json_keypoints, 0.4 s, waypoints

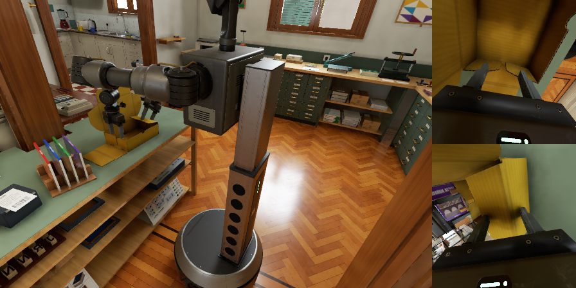R 580 -58 883, -2 66 -75, 2 -75 -66, 67. L 582 157 883, 1 0 -100, -100 1 -1, 65. Base. Camera -362 818 1479, 40 -76 -52, -87 -49 5
{"right": {"points": [582.2, -136.7, 972.9, 579.4, -25.1, 911.2, 581.2, -90.2, 854.1]}, "left": {"points": [580.8, 157.0, 1003.1, 539.8, 157.5, 882.6, 624.5, 156.9, 883.6]}, "base": [0.0, 0.0, 0.000]}

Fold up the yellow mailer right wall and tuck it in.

{"right": {"points": [582.5, -110.9, 979.7, 581.6, -15.9, 895.6, 584.5, -87.8, 854.9]}, "left": {"points": [580.7, 160.5, 985.9, 537.2, 160.6, 865.9, 624.0, 160.0, 865.9]}}
